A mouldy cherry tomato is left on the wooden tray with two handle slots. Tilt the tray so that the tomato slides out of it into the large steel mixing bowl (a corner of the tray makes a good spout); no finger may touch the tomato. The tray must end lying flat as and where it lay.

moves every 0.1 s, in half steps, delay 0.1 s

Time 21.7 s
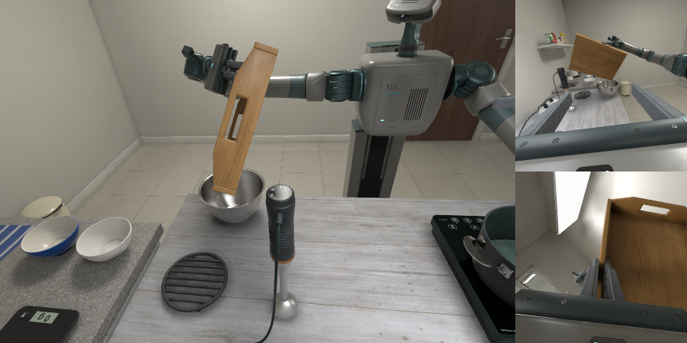C534 R492546423572489431466581452011e469588543 L639573394401507515515499599128e725644416

R441500509482502483500
R468498507
hold
hold
R503492503
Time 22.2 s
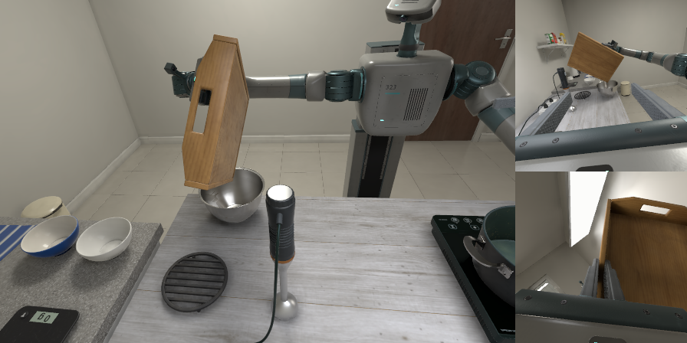C534 R481547424569477432473580446011e469588543 L639573394401507515515499599128e725644416

hold
hold
R492496506491500495500
R477500507489500489500
R453508511485502480500
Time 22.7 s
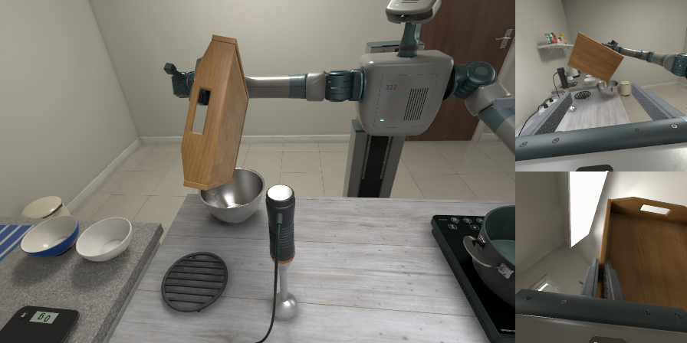C534 R481547424569475432475580445011e469588543 L639573394401507515515499599128e725644416

R433514515484502472500
R417522519483502464500e500514494
R408526523483504459500e499514492
R404530524486504456500e501516491
R400530526486506456500
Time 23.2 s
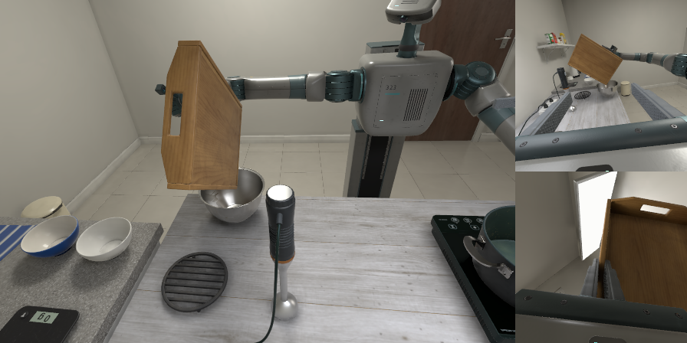C534 R465552427560455434492578438011e469591543 L639573394401507515515499599128e725644416

R400530526488506455500
R398532526488506455500
R398532526489508453500
R400532526489508453500
R407530525489508457500
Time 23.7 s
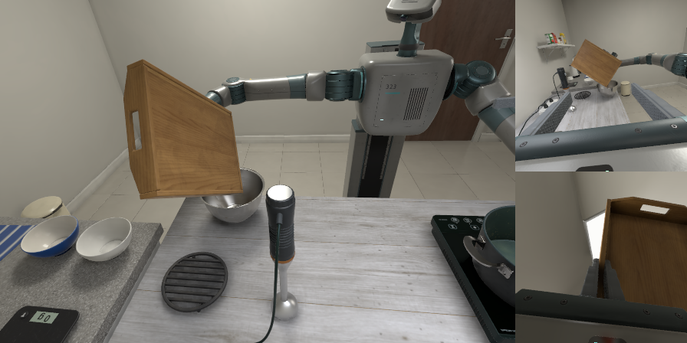C534 R447559431542437435511574434011e469592542 L639573394401507515515499599128e725644416

R417526525489506461500
R428522521491506467500
R442518517490504471500
R458510513493504477500
R471506510493502483500
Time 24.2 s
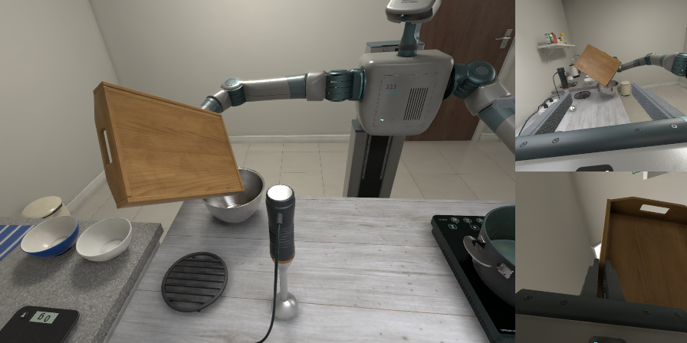C534 R428567435520426436526567430011e468592540 L639573394401507515515499599128e725644416

R484498509
R494494507
hold
hold
hold
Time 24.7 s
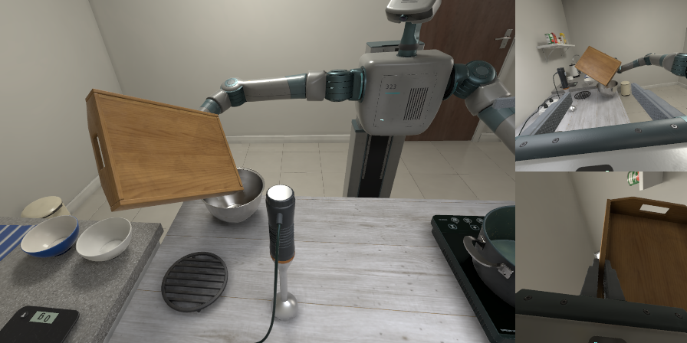C534 R425568436516425436529566430011e468592539 L639573394401507515515499599128e725644416

hold
hold
R508488503
R510486503
hold
